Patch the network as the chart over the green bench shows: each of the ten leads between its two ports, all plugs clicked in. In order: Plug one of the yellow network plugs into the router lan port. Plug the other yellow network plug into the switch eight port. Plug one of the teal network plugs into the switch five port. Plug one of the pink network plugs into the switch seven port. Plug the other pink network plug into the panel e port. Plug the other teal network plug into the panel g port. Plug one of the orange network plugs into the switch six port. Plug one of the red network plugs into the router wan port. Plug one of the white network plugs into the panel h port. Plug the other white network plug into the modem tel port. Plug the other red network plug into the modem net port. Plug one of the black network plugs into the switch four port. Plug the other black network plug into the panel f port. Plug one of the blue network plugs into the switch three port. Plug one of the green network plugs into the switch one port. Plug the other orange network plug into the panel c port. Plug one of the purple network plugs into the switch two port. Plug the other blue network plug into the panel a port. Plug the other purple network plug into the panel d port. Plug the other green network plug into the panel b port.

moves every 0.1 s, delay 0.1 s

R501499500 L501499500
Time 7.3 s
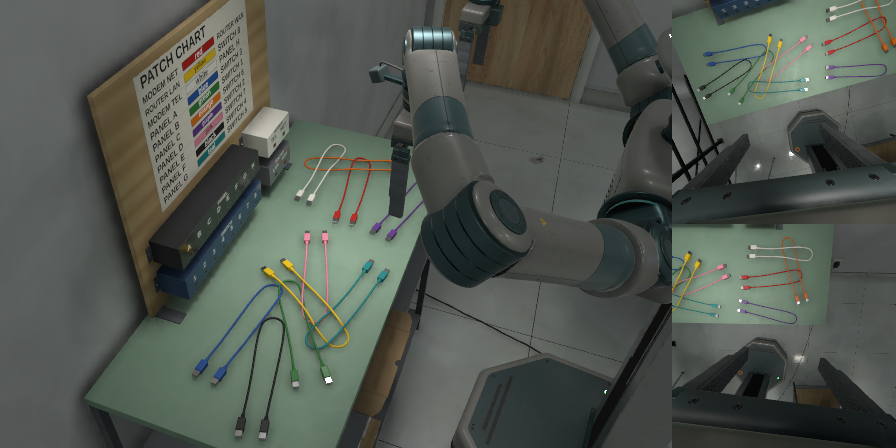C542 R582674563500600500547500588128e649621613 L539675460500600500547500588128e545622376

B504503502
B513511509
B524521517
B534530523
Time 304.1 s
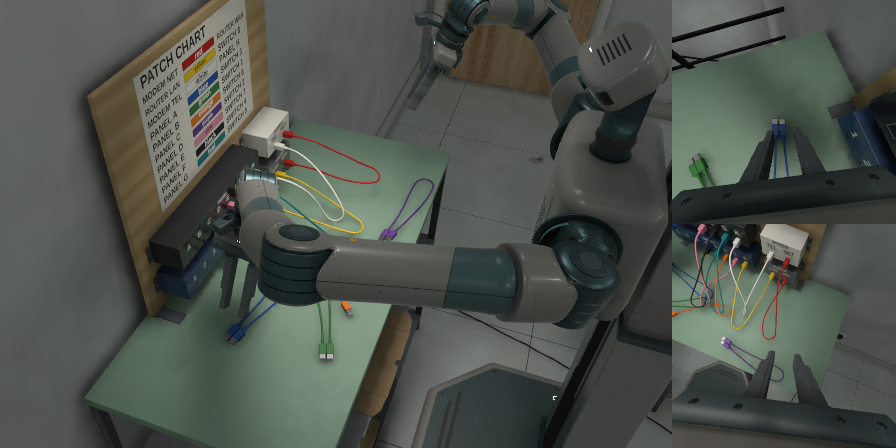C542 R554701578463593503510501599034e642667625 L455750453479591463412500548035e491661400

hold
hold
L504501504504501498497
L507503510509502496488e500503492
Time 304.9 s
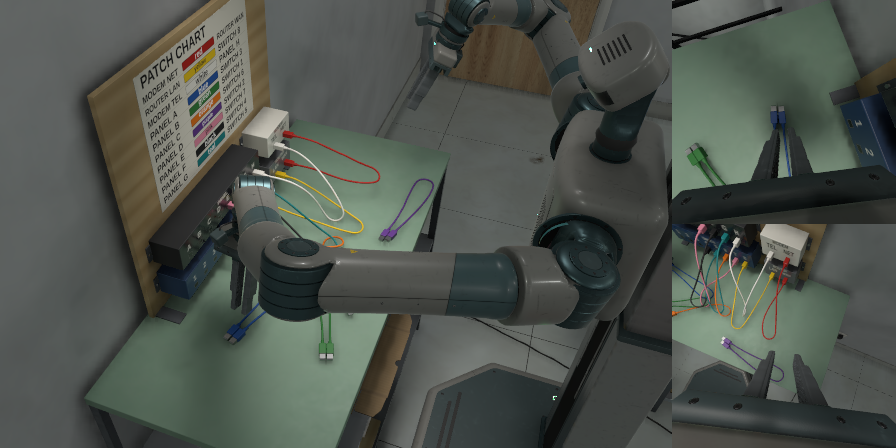C542 R554701578463593503510501599034e642667625 L459754459489598483414500551016e492664393

L512518517516503491500
L506522510510501495503
L503521504
L501516500502500499509
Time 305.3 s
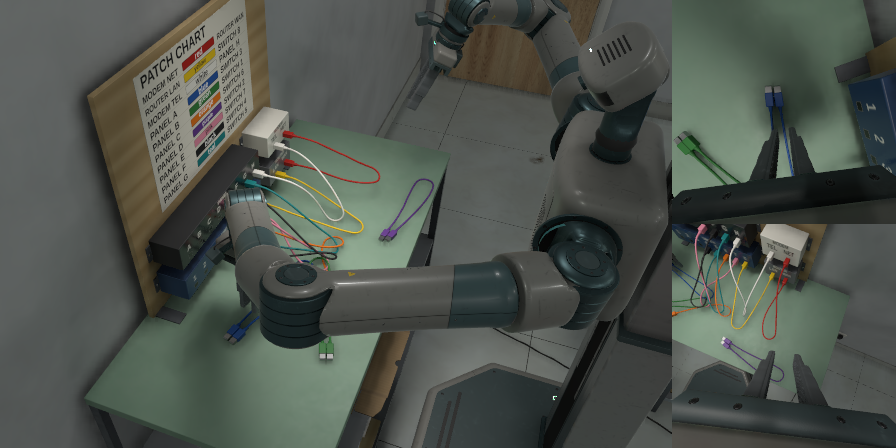C542 R554701578463593503510501599034e642667625 L462760464498600496415500553019e492670389

L500510497
L498505494
L495502490
L493502485
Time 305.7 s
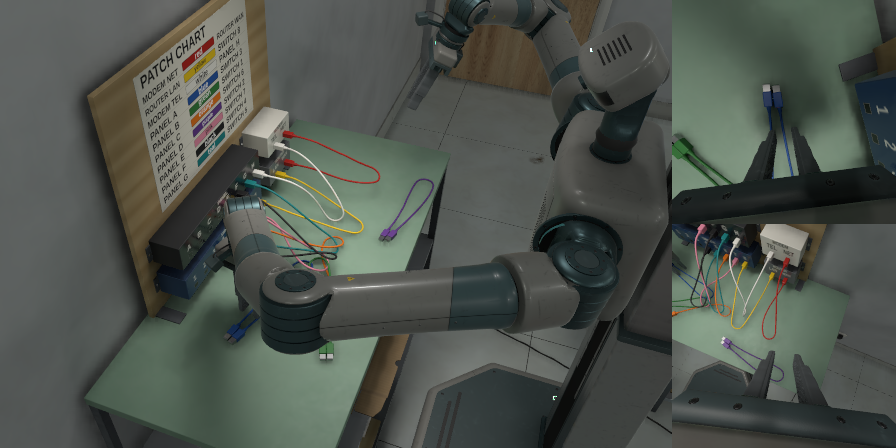C542 R554701578463593503510501599034e642667625 L462762463498600497415500553028e492672388

L491502481
L490502479
L489502478
L489502477
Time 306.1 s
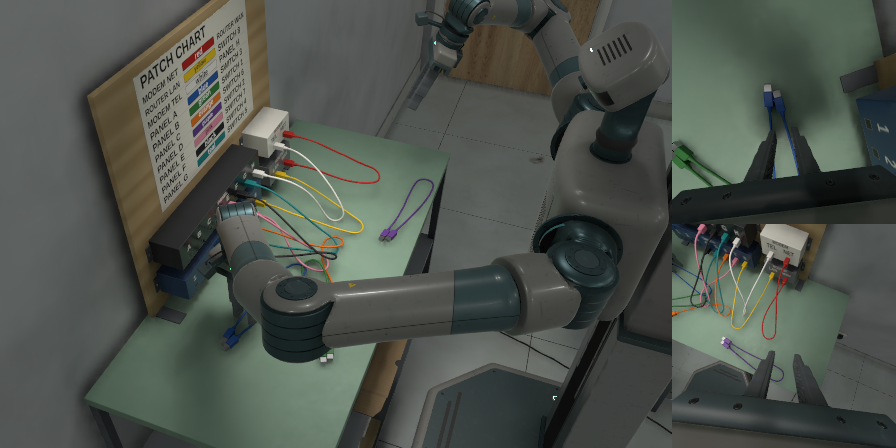C542 R554701578463593503510501599034e642667625 L459762458499600498415500553028e493672384

L489502478
L489502478498500502500
L491501482491500506500
L494500487483500510500e495486526
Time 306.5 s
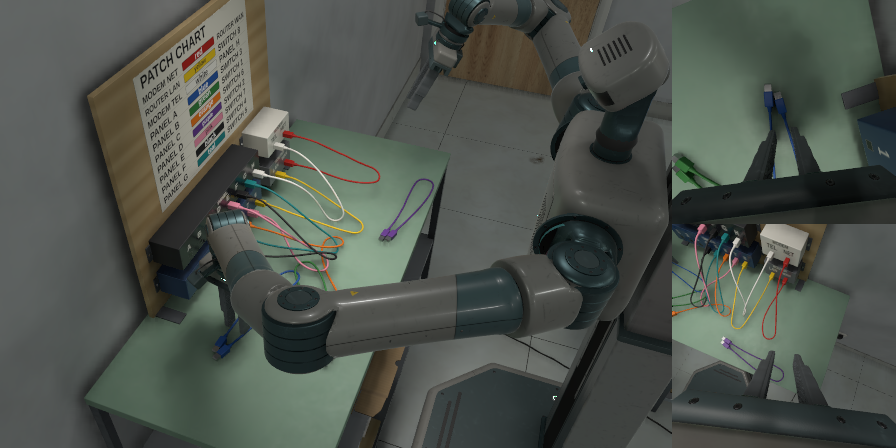C542 R554701578463593503510501599034e642667625 L455762452497600495415500552028e493672381

L498499493476501514500e492484544
L499499497473501517500
L500499498478500514500
L500500498485500510500
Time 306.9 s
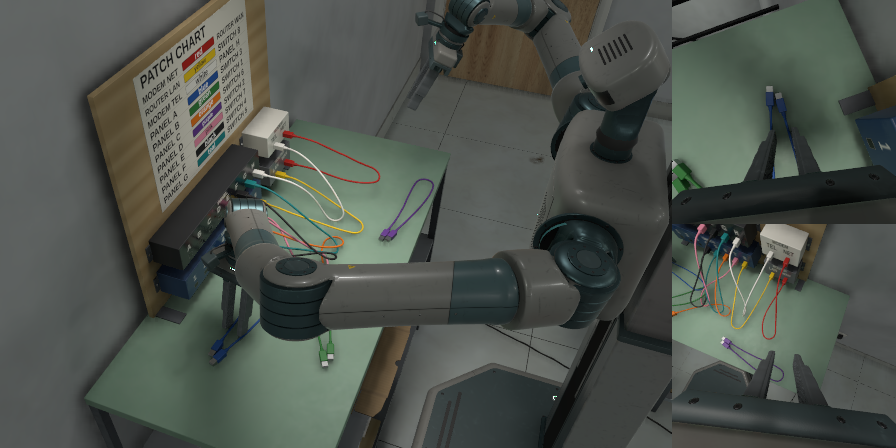C542 R554701579463593503510501599034e642667625 L454761451482594471415500553028e491667395

L500501497492500506500
L500502497496500503490
L500502497498500502490
L500502498500500501491
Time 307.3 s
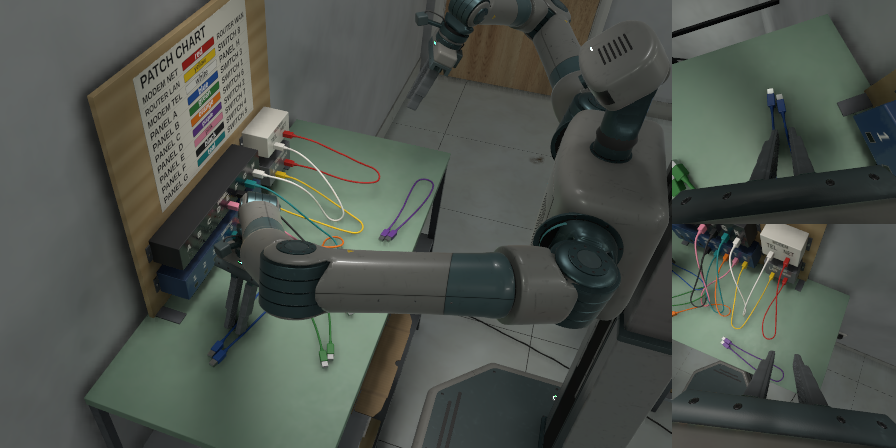C542 R554701578463593503510500599034e642667625 L455761451478591464415500553018e491666399

L500502498500500501491
L499502498500500501495
hold
hold
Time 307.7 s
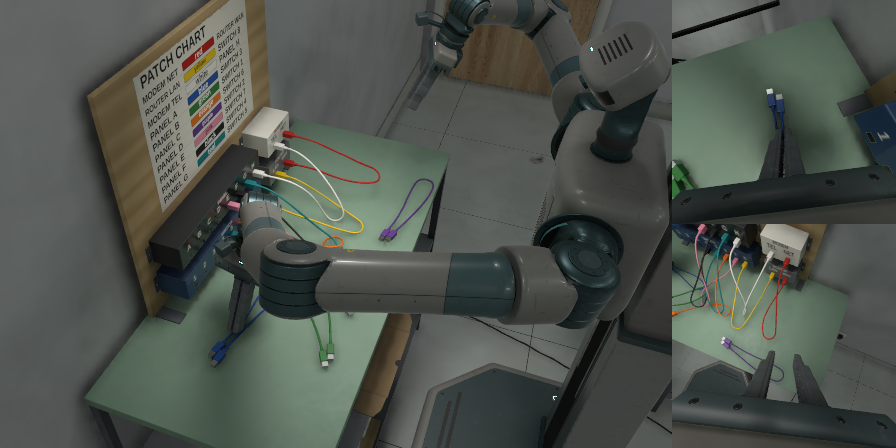C542 R554701578463593503510501599034e642667625 L455761451478591464415500553004e491666399

hold
L500502499
L500502499501500500490
hold
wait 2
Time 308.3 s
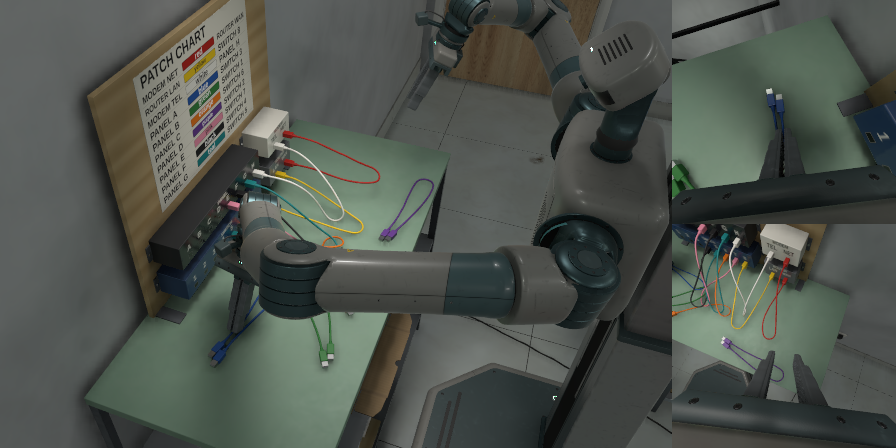C542 R554701578463593503510501599034e642667625 L454761451478591464415500553003e491666399

hold
L500501499500500501526
L500500499
hold
L501499498
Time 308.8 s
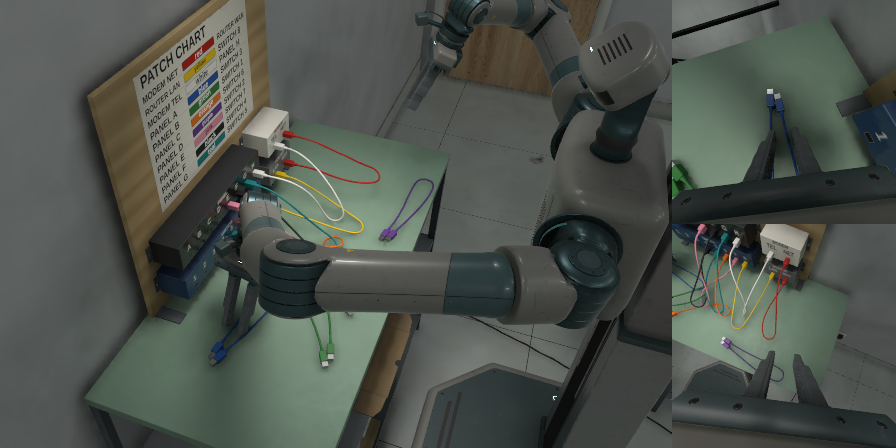C542 R554701579463593503510501599034e642667625 L454761451477591464415500553029e491666399

L502495500
L503490501
L503481503
L503475504500500500505
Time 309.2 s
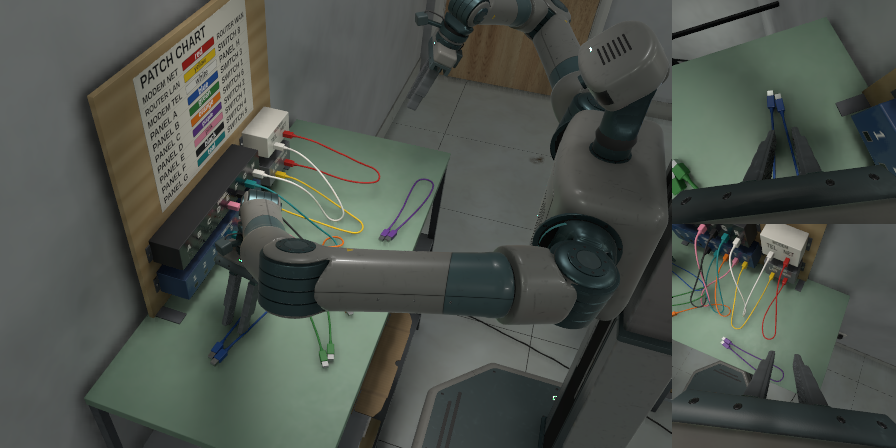C542 R554701578463593503510501599034e642667625 L455759451477591464415499553029e491665399

L503473503
L503476501
L501483500
hold
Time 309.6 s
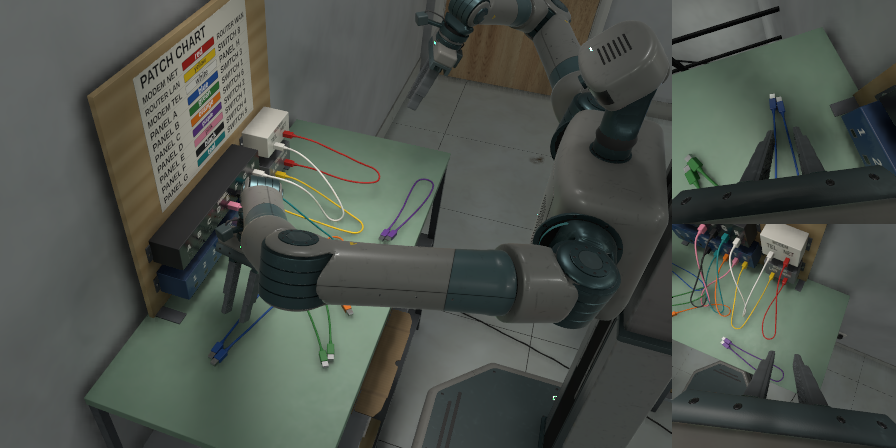C542 R554701578463593503510501599034e642667625 L455751452477591464415499553034e492661399

hold
hold
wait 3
L499497496
L497494492500499500500
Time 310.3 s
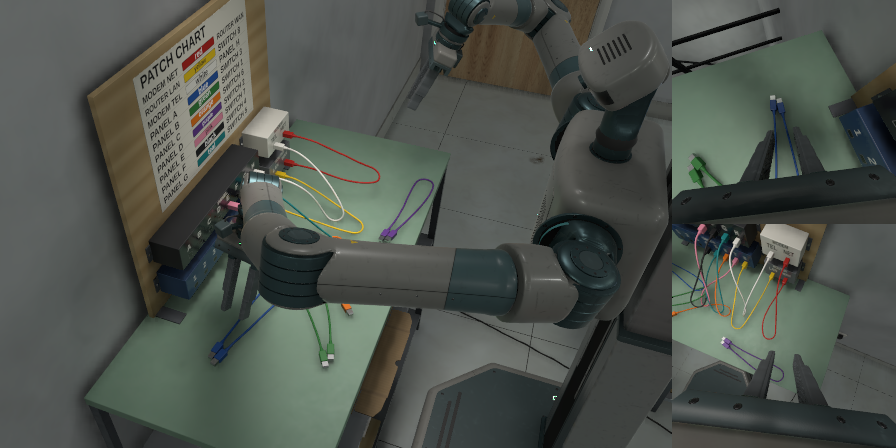C542 R554701578463593503510501599034e642667625 L455750452477591464415500553034e492660399

L492492485500497500500
L488492478501496500500
L485497474501495500500
L485502472500494500500
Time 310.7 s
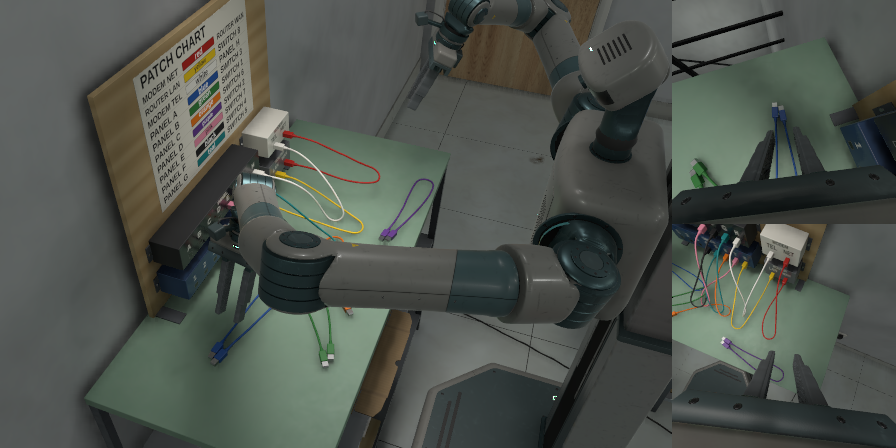C542 R554701578463593503510501599034e642667625 L452748447479591464413499549034e492660394

L487506477
L491508484500497500500
L495506490
hold
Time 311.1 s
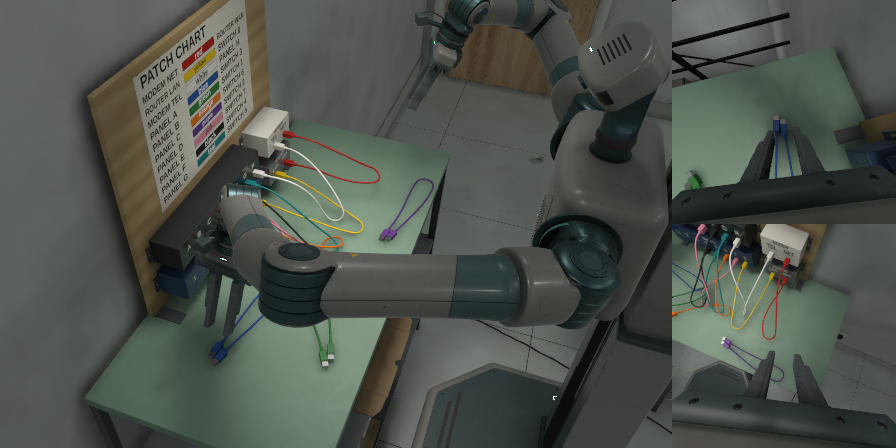C542 R554701578463593503510501599034e642667625 L448750441481591463411500546034e492661391

L500501497
hold
hold
L502502503505499497496
L504504507511498494485
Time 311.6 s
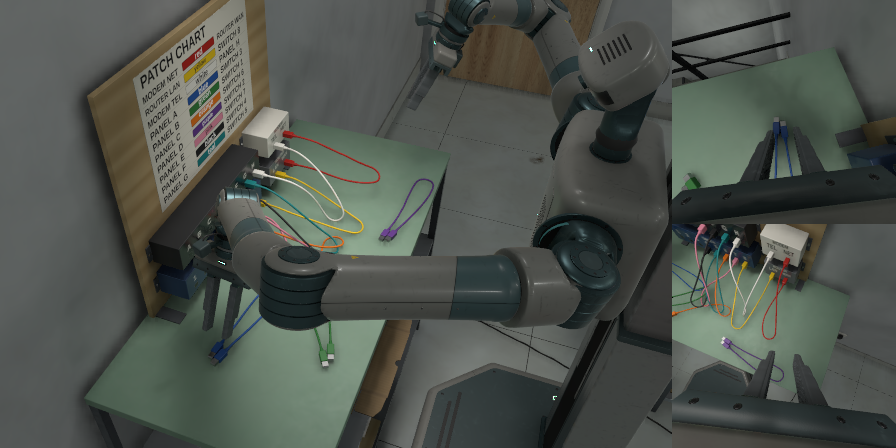C542 R554701578463593503510501599034e642667625 L448751441481591463411500546034e492662391

L507508512520498490500e504509475
L509511516527497488496
L508515515526497489500
L506519511521498491500
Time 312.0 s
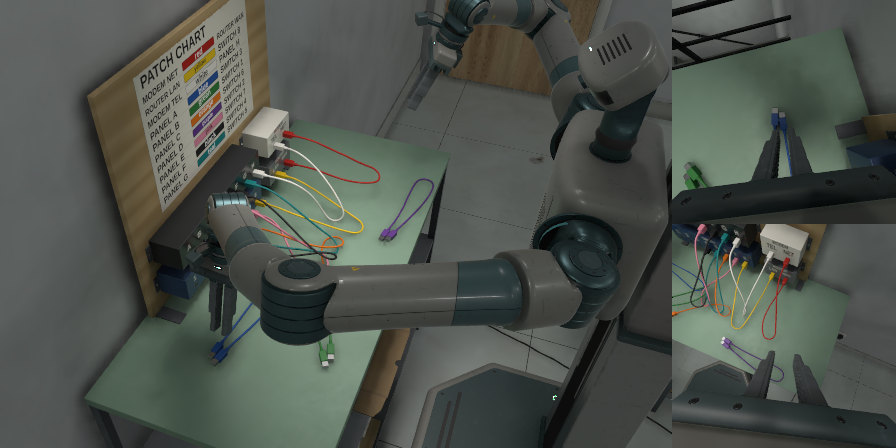C542 R554701578463593503510501599034e642667625 L450754445492598483410500543015e493666382

L503522506
L502522503506500497508
L501517500
L500511498501500500507
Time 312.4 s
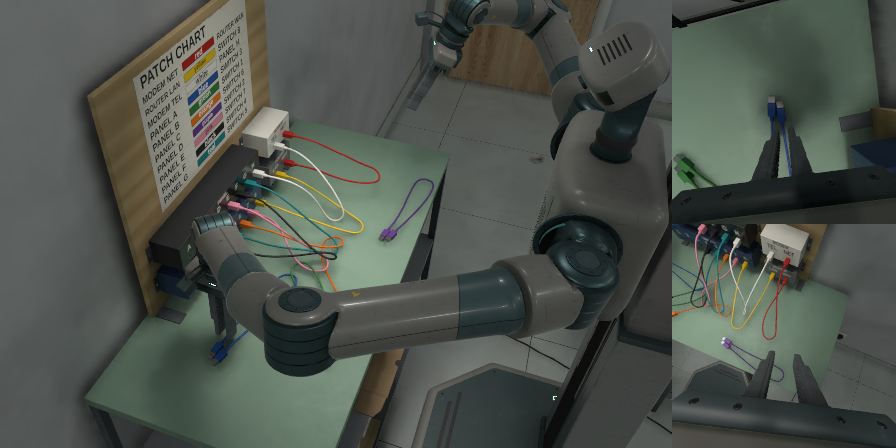C542 R554701578463593503510501599034e642667625 L451761447499600496409501542023e494671379

L499504495
L498502492
L495502487
L494502483
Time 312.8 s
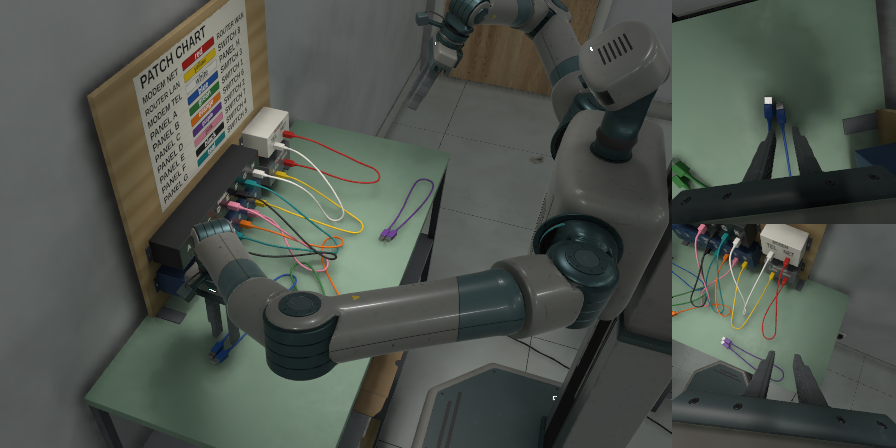C542 R554701578463593503510501599034e642667625 L450762446499600497409500542030e494672377

L493502480
L493502480497500502500
L494501484489500505500
L496500489481500509500
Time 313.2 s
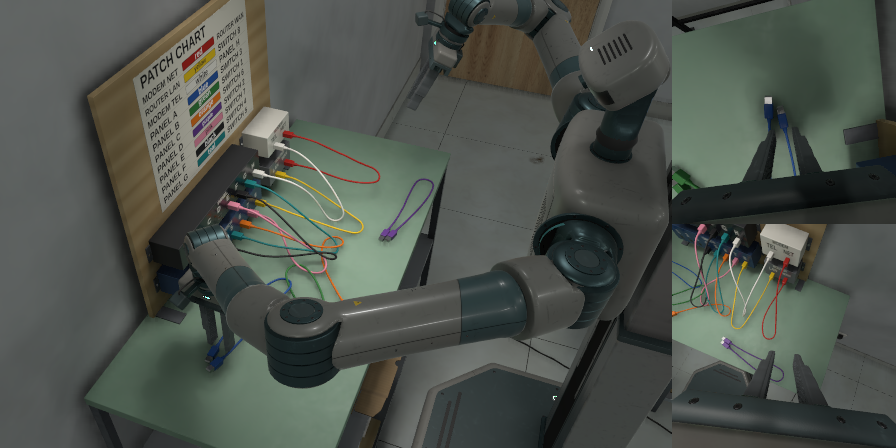C542 R554701578463593503510501599034e642667625 L448762441498600496409500542030e495672376

L498499495474500512500
L500498497472500513500
L500498498478500511500
L500499498485500507500
